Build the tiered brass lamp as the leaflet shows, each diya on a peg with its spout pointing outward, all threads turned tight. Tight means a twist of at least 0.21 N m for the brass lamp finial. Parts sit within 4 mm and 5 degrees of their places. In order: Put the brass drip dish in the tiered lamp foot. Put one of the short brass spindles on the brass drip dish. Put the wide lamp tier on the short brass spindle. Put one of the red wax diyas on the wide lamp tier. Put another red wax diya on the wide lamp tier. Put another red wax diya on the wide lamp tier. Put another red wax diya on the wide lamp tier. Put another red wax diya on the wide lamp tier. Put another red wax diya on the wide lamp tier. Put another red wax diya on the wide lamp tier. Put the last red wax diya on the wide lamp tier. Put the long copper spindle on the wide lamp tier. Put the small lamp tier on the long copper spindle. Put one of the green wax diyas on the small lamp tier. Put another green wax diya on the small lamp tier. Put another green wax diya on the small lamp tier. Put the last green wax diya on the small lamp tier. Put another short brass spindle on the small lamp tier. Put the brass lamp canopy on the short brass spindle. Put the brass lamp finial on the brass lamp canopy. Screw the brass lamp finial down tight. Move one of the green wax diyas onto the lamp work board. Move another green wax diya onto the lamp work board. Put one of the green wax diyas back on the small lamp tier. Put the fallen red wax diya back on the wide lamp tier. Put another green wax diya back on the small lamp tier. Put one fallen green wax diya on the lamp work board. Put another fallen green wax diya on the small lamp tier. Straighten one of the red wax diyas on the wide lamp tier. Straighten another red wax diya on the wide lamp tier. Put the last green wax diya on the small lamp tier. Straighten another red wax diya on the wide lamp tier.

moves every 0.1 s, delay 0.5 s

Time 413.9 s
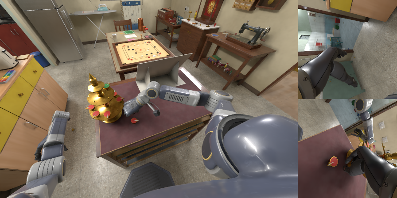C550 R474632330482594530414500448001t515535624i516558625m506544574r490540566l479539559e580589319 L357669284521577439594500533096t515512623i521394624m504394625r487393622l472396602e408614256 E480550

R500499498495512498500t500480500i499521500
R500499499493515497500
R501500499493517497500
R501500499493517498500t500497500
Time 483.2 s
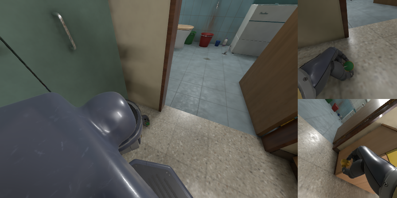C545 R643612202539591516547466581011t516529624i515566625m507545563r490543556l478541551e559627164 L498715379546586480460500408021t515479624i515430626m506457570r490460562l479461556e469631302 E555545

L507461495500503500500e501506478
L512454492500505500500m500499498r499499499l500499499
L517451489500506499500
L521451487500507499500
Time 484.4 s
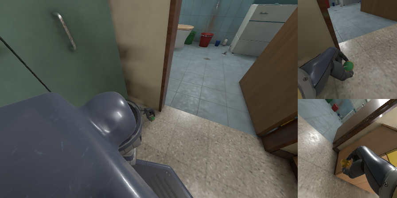C545 R643612202539591516547466581011t515529624i515566625m507545563r490543556l478541551e559627164 L510678371542587473446500416021t515479624i515429626m506455562r490457556l478458551e474635287 E555545

L525453484500509499500e491495522
L524454484499509499500
L525454484499509499500
L524455485500509499500
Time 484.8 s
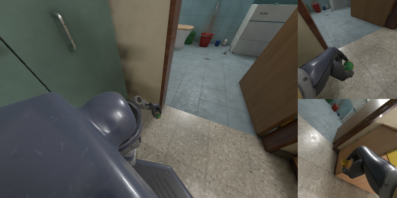C545 R643612202539591516547466581011t515529624i515566625m507545563r490543556l478541551e559627164 L521658363538587468436500423021t515479624i515429626m506455562r490457556l478458551e474635288 E555545

L521458486500508500500
Rt502514497 L516467489500506500500
L512477492500504499500
L506488496
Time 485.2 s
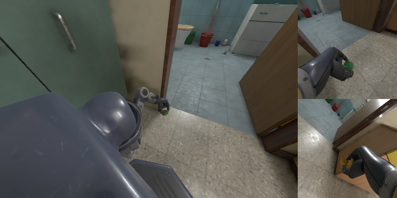C545 R643612202539591516547466581011t515529624i515566625m507545563r490543556l478541551e559627164 L532637356533587463426500433021t515479624i515429626m506455562r490457556l478458551e471633297 E555545

hold
hold
hold
hold
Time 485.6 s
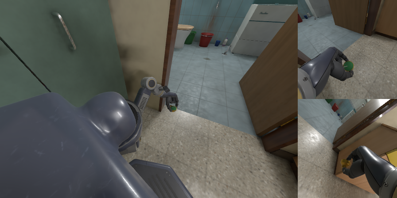C545 R643612202539591516547466581012t515529624i515566625m507545563r490543556l478541551e559627164 L541619350529587459418500442021t515479624i515429626m506455562r490457556l478458551e471627313 E555545

hold
hold
hold
L499499499
R500496500e500496500 L499496499t500486497e497495502
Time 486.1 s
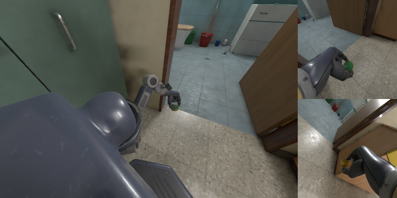C545 R643612202539591516547466581011t515529625i515566625m507545563r490543556l478541551e559627164 L542617349529587459418500443021t515479624i515429626m506455562r490457556l478458551e471627313 E555545

R500491500e500492500 L499491500e497490502
R499487500e500488500 L499487500e499487501
R499484500e499484501 L500484500e501484500
R500481499e500481501 L500481500e501480500
R500477499e501479499 L500477500e500478502
R499474500e503477497 L500474499e500477504
R499474500e503477497 L499474499e500477504
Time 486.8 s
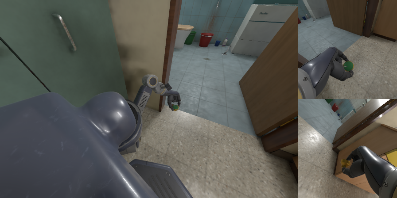C545 R643612202539591516547466581011t515529625i515566625m507545563r490543556l478541551e560627164 L542617349529587459418500443021t515479624i515429626m506455562r490457556l478458551e470627313 E555545

R500477500e501479499 L499477500e501479502
R500479500e500480500 L499480500e501480501
R500481500e499481501 L500482500e500480500
R499480499e499480501 L500481500e500480500
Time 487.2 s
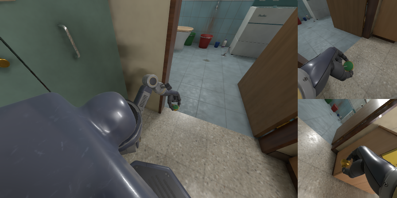C545 R643612202539591516547466581011t515529625i515566625m507545563r490543556l478541551e560627164 L542616349529586459418500443021t515478624i515429626m506455562r490457556l478458551e470627314 E555545

R499479499e500480500 L499479500e501479501
R500479500e500480500 L499479499e501480501
R500481500e500480501 L500480499e500480500
R499479500e500480500 L500479500e500479501
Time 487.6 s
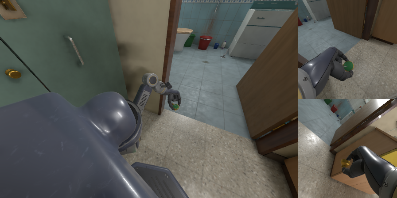C545 R643610202539591516547466581011t515529625i515566625m507545563r490543556l478541551e561626163 L542615349529587459418500443021t515478624i515429626m506455562r490457556l478458551e470626315 E555545

R499479500e500480500 L499479500e500479501
R499480499e500480500 L499480500e501480500
R500481499e500480500 L499481500e501480500
R500480500e500480500 L500480500e500480500
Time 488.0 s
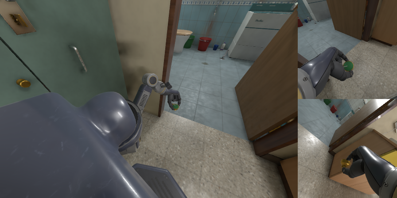C545 R643610202539591516547466581011t515529625i515566625m507545563r490543556l478541551e561626163 L542615349529587459418500443021t515478624i515429626m506455562r490457556l478458551e470626315 E555545

R499478500e501479500 L500478499e500479501
R499479500e500480500 L499479499e500479501
R500480500e500480500 L499480500e500480500
R500479499e500480500 L499480500e501479501
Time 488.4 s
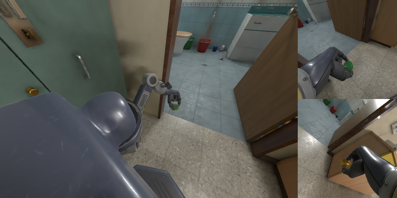C545 R643611202539591516547466581011t515529625i515566625m507545563r490543556l478541551e560625163 L542615349529587459418500443021t515478624i515429626m506455562r490457556l478458551e470625314 E555545

R499479499e500480501 L500480500e501480500
R499479500e500480500 L500479499e500479501
R499479500e500480500 L499479499e500479501
R499479500e500480500 L499479500e500479501
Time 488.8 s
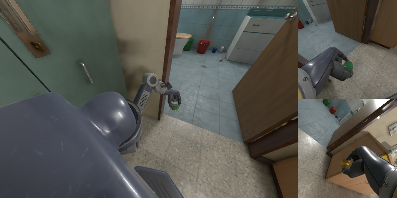C545 R643610202539591516547466581011t515529625i515566625m507545563r490543556l478541551e560626163 L542615349529587459418500443021t515478624i515429626m506455562r490457556l478458551e470626315 E555545

R499480500e500480500 L499480500e501480500
R500481499e499480501 L500481500e501480500
R500479499e500479500 L500479499e501479500
R499478500e500479500 L499478499e500479501
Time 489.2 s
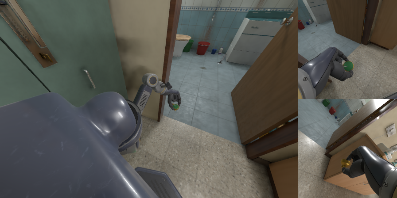C545 R643610202539591516547466581011t515529625i515566625m507545563r490543556l478541551e560626163 L542615349529586459418500443021t515478624i515429626m506455562r490457556l478458551e470626314 E555545

R499479500e500480500 L499479500e500479501
R499480499e500480500 L499480500e500480501
R500481499e499481501 L499481500e500480500
R500484500e497482503 L499484499e500481497
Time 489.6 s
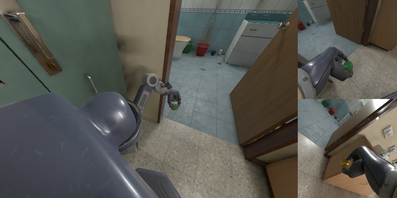C545 R643611202539591516547466581011t515529625i515566625m507545563r490543556l478541551e560627163 L542615349529587459418500443021t515478624i515429626m506455562r490457556l478458551e470626314 E555545

R499488500e496485503 L500489499e501485496
R499493500e498491501 L500493500e501491498
Re500497500 L499496500
R499498499
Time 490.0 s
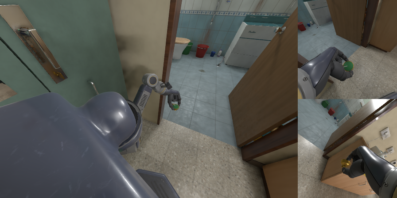C545 R643611202539591516547466581011t515529625i515566625m507545563r490543556l478541551e560627163 L542615349529587459418500443021t515478624i515429626m506455562r490457556l478458551e470626314 E555545

R499498499
hold
hold
R500498500 L500498499
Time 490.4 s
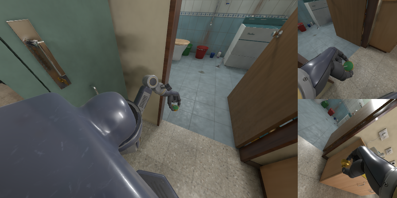C545 R643613203539591516547466581011t515529625i515566625m507545563r490543556l478541551e559627164 L542617349529587459418500443021t515478624i515429626m506455562r490457556l478458551e470627313 E555545

R499495500e501496500 L500496499e500496501
R499492499e500492500 L499492500e500492501
R499488499e500488500 L499488500e500488501
R499484500e500484501 L499484499e501484501
R499480500e500481501 L499480499e501480501
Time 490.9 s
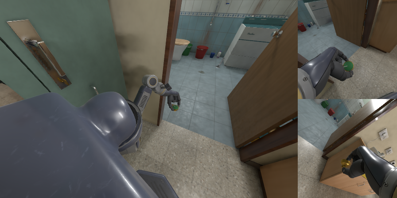C545 R643612202539591516547466581011t515529625i515566625m507545563r490543556l478541551e559627164 L542617349529587459418500443021t515478624i515429626m506455562r490457556l478458551e470627313 E555545

R500477500e501479499 L499477500e501478502
R500474499e503477497 L500474500e500477504
R499474499e503477497 L500474500t502487498e500477505
R499477500e501479499 L499477499e500479502
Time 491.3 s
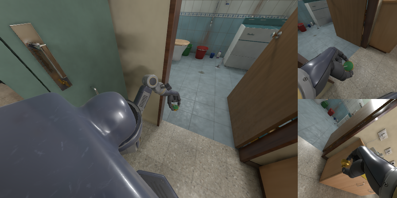C545 R643612202539591516547466581011t515529625i515566625m507545563r490543556l478541551e559627164 L542617349529586459418500443021t515478624i515429626m506455562r490457556l478458551e470627313 E555545

R499480500e500480500 L499480499e500480500
R499480500e500480500 L499480500e500480500
R499479499e501480500 L499479500e501479501
R499479499e501480500 L499480500e501480501
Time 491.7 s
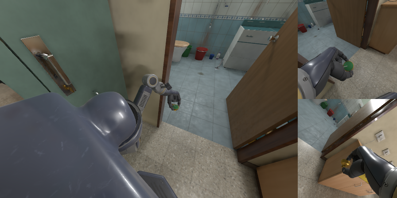C545 R643611202539591516547466581011t515529625i515566625m507545563r490543556l478541551e560627163 L542616349529586459418500443021t515478624i515429626m506455562r490457556l478458551e470626314 E555545

R500480500e500481500 L499481499e500480500
R500481500e500480501 L499481499e500480500
R499479499e500480500 L499479500e501479501
R499479499e500480500 L499479500e501479501
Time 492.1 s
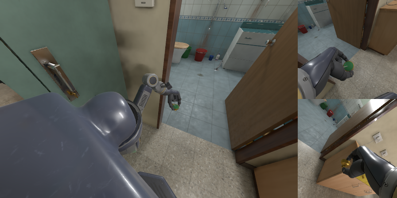C545 R643611202539591516547466581011t515529625i515566625m507545563r490543556l478541551e560625163 L542615349529587459418500443022t515479625i515430626m506455562r490457556l478458551e470625314 E555545

R499480499e500480500 L499480500e500479501
R499480500e500480501 L499480499e500480500
R499478500e501479500 L499478499e501479501
R499479500e500479500 L500479499e501479501
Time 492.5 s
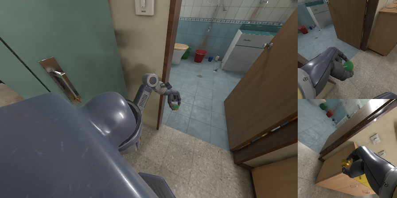C545 R643611202539591516547466581011t515529625i515566625m507545563r490543556l478541551e560625163 L542615349529587459418500443022t515479625i515430626m506455562r490457556l478458551e470625314 E555545

R499480499e500480500 L500480500e500479501
R499479499e501480500 L499479500e500479501
R499479499e501479500 L499479500e500479501
R499479500e501479500 L499479499t500486497e501479501
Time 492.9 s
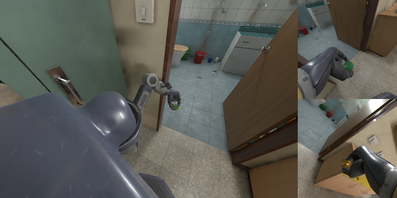C545 R643611202539591516547466581011t515529625i515566625m507545563r490543556l478541551e560627163 L542615349529587459418500443022t515479625i515430626m506455562r490457556l478458551e470626314 E555545

R499480500e500480500 L499480499e501480500
R499479500e500480500 L499480499e501480500
R499479499e500480500 L499479500e500479501
R499480499e500480500 L499479500e500479501
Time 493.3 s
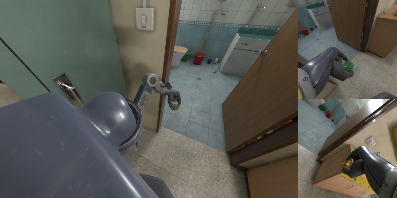C545 R643611202539591516547466581011t515529625i515566625m507545563r490543556l478541551e560627163 L542615349529587459418500443022t515479625i515430626m506455562r490457556l478458551e470626314 E555545

R499480499e500480500 L499479499e500479501
R499479500e501480500 L499480499e500480500
R499479499e501480500 L499480499e501480500
R499480499e500480500 L499481500e501480500
